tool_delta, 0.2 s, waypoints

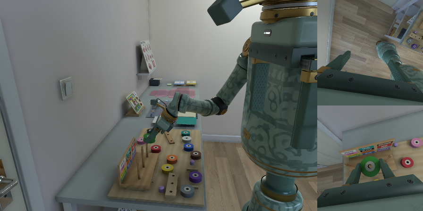R -51 431 870, -63 77 10, 15 0 99, 51. L 152 110 274, 0 100 0, 1 0 100, 110. Base. Camera 611, -1 31 95, 100 3 0

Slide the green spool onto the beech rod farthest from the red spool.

R518453498500495500492 L500500500500500500500
